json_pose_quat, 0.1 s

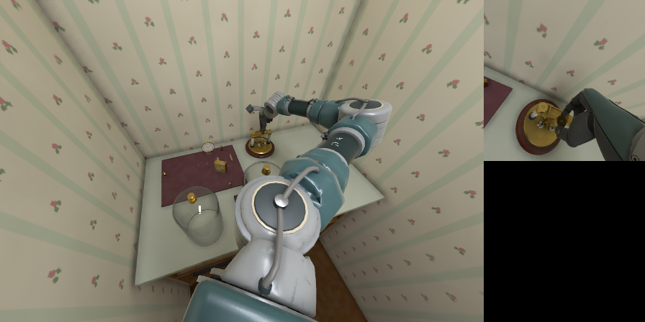R 176 -767 172, 0 2 -100, 40 -91 -2, 9, tips 15 29 124, 15 62 125, 7 45 63, -10 42 56, -22 42 51. Base. Head -73 49. Camera 72 -82 699, 20 -63 -75, -95 -30 0
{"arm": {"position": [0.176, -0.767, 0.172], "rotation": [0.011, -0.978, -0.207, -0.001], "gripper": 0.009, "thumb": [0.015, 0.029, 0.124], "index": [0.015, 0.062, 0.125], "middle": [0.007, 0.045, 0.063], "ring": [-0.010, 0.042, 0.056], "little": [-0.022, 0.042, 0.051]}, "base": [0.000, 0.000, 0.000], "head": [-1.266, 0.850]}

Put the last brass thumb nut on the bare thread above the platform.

{"arm": {"position": [0.152, -0.806, 0.171], "rotation": [0.007, -0.976, -0.217, -0.001], "gripper": 0.000, "thumb": [0.017, 0.046, 0.119], "index": [0.017, 0.047, 0.120], "middle": [0.007, 0.044, 0.063], "ring": [-0.010, 0.043, 0.056], "little": [-0.022, 0.042, 0.050]}}
